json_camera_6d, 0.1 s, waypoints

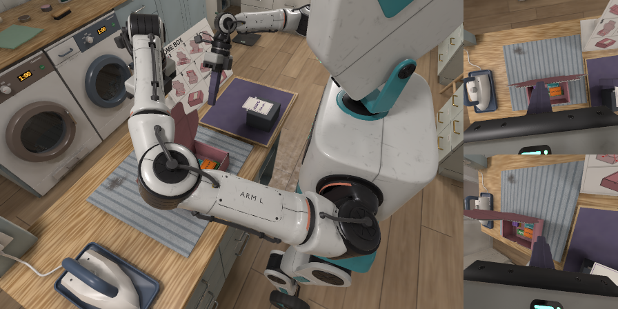R -73 -193 902, -20 89 41, 40 -31 86, 0. L -210 -102 695, -17 53 83, 45 -71 54, 0. Base. Camera 791, -2 -61 -79
{"right": {"position": [-0.073, -0.193, 0.902], "rotation": [-0.896, -0.337, 0.289, 0.396, -0.309, 0.865], "gripper": 0.000}, "left": {"position": [-0.210, -0.102, 0.695], "rotation": [-0.879, -0.464, 0.113, 0.446, -0.712, 0.542], "gripper": 0.000}, "base": [0.000, 0.000, 0.000]}

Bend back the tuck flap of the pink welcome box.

{"right": {"position": [-0.073, -0.193, 0.902], "rotation": [-0.893, -0.343, 0.291, 0.401, -0.312, 0.862], "gripper": 0.000}, "left": {"position": [-0.209, -0.102, 0.695], "rotation": [-0.879, -0.464, 0.113, 0.446, -0.713, 0.542], "gripper": 0.000}, "base": [0.000, 0.000, 0.000]}
